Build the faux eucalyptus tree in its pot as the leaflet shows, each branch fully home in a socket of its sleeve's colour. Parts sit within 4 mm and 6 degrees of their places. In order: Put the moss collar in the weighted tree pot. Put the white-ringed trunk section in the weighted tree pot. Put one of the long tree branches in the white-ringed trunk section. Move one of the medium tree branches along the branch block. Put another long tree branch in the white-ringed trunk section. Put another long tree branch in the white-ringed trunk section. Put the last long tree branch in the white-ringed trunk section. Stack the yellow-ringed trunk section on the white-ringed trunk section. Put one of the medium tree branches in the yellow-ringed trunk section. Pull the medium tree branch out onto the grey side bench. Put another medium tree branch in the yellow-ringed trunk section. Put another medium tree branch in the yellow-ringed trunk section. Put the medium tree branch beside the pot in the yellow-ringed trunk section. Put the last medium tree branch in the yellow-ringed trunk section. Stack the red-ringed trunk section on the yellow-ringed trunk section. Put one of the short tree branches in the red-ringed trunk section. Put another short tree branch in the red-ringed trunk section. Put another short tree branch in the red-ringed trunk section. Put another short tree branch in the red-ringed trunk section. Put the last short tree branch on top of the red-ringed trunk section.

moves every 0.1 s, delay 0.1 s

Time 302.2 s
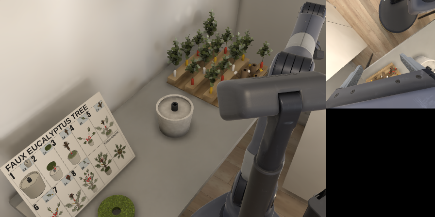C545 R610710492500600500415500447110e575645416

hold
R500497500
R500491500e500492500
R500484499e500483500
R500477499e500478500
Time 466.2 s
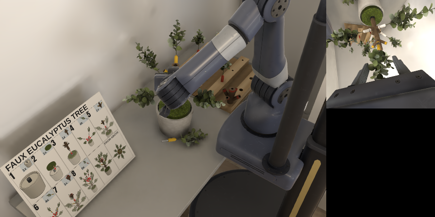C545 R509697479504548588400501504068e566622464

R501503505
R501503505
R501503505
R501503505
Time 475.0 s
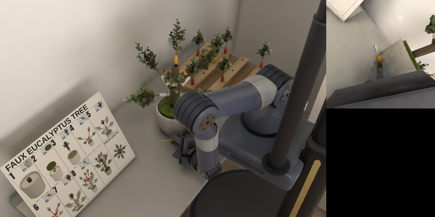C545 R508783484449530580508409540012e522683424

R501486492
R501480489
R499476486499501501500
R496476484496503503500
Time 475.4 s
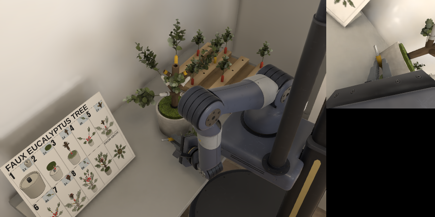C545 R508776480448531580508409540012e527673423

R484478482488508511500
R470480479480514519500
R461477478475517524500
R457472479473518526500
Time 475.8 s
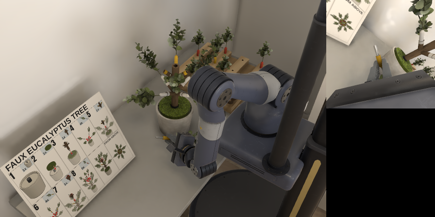C545 R499766471454538580532423555012e531658431

R454466480472518527500
R453460482472518527500
R455454485473516526500
R458451489475515525500
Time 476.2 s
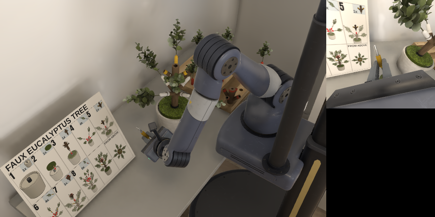C545 R479751463457553573572471563012e537643444

R462447493475515524500
R467446498476516523500
R476445506476518522500
R484444514475520521500
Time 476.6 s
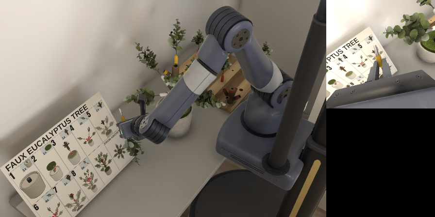C545 R463728461453562563587521545012e546632455

R495447522474523519500
R503453528473525518500
R510468535472527517500
R515484540472528515500
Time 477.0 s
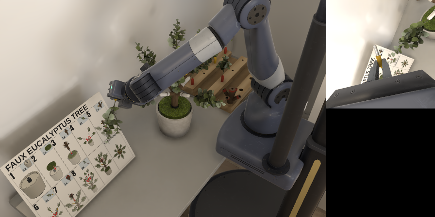C545 R461708469453570554585553505012e556625465

R520498544472530514500
R523508545473530514500
R525511543474531514500
R526510540475532514500
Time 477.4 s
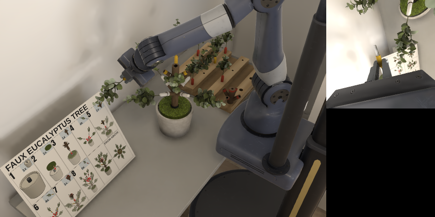C545 R469706487457580542561560447012e568620475

R527508537476532515500
R527506535478531515500
R525503530480529514500
R521502525483526512500
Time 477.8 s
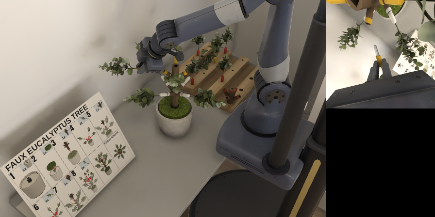C545 R480710504456584532514541410012e578618480

R516501518488519509500
R511501513492513507500
R506500507496507504500
R503500503498503501500
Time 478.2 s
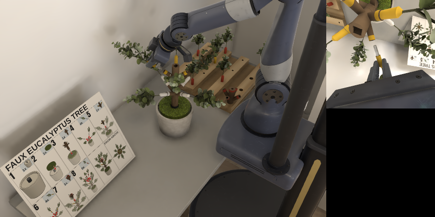C545 R487711512452583529480522404012e585617480

hold
hold
hold
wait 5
R502500501500500502500
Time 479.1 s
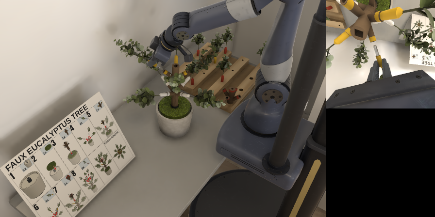C545 R488711513453583529478520405012e585617480

R502501501501499505500
R503502501502499506500
R504502500
R504502500
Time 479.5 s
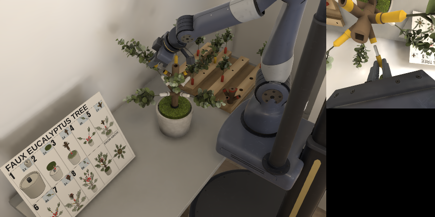C545 R489712513447580530477520405012e587617479

R503502500
R503502500
R503502500
R504503501
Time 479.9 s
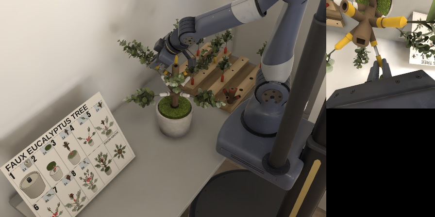C545 R490713513447580530477520405012e588617479

R505503501
R505503500
R505503500
R505503500
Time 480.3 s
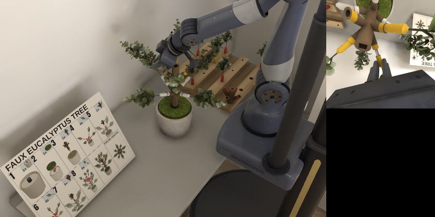C545 R492714513447580530477520405012e588617479

R505503500
R505503500
R505503500
R505503500
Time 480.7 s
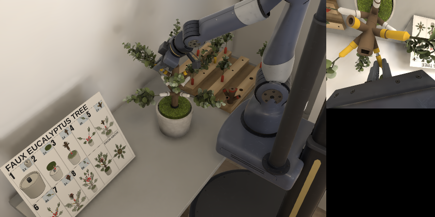C545 R494716512447580530477520405012e589617479

R504503500
R503502500
R503502500
R503502500
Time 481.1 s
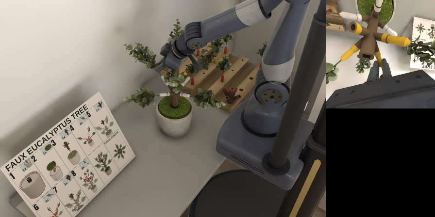C545 R495717512447580530477520405012e589617479

R500500500
R500500501
hold
hold
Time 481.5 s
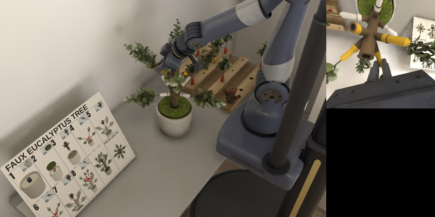C545 R495717512447580530477520405012e589617479

hold
hold
R500500500500500500518
hold
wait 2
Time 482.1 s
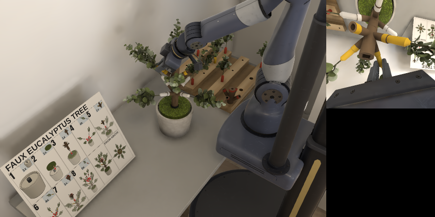C545 R495717512447580530477521405012e589617479

hold
hold
R501499501
R504495499
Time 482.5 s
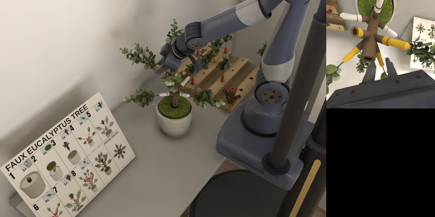C545 R495717512447580530477521405030e589617479

R508489498
R517483503499502497500
R528480512499504494500
R539484524496505489500
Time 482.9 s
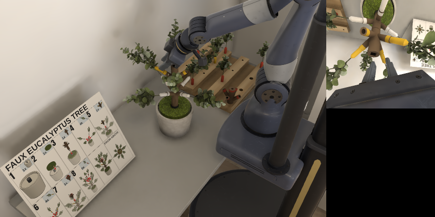C545 R500712513450581530476521405030e596617477

R546490532491506484500
R547497531485503484500
R541501524480498489500
R531502521478493497500
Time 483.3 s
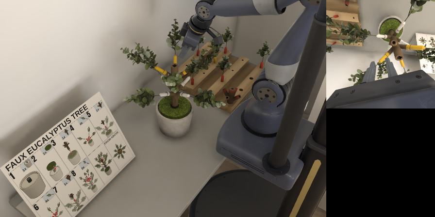C545 R519708525469593518475510404030e602618472

R519503521478491506500
R509507529482492515500
R504511539487495521500
R506518549494500522500
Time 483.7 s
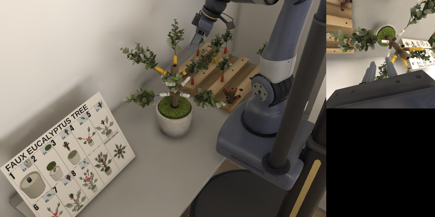C545 R527711538452586484489476404030e588617483

R510524555499505522500
R517527557503509520500
R523528556506511517500
R530529553509513514500
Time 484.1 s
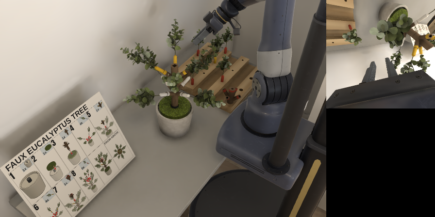C545 R534722562427568492487474404030e586622508

R535529550510514512500
R540529546510516509500
R544530542510516506500
R549531537510517504500
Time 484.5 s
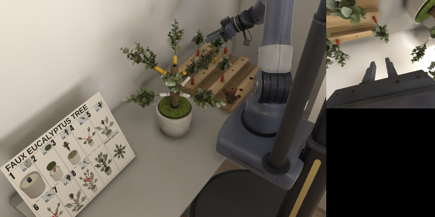C545 R551734582419556518469485406030e595631527

R551532533510517502500
R546534527509516500500
R539537524508514499500
R524542521505510498500
